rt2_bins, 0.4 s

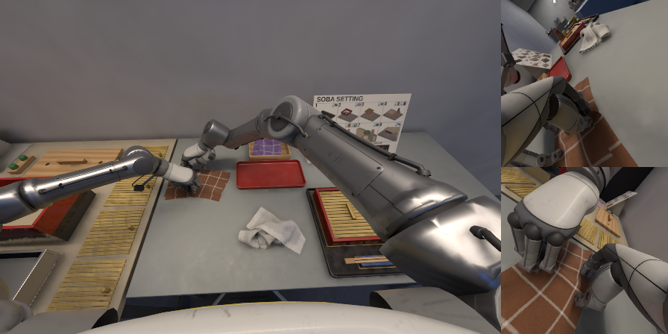R 633 217 839, -4 3 -100, 7 100 3, 40, tips 14 23 134, 25 79 135, 6 79 135, -11 81 132. L 534 224 837, 13 -4 -99, 7 100 -3, 0, tips 17 -41 134, 25 -57 135, 7 -59 136, -11 -54 131. Base. Head -3 50. Camera 132 -2 1452, 64 -3 -77, -5 -100 0

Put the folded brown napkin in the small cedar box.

0 128 128 125 128 128 128 154 128 128 128 128 128 128 128 128 128 128 128 128 128 128 128 128 128 128 253 128 128 128 128 128 128 128 128 128 128 128 128 128 128 128 128 128
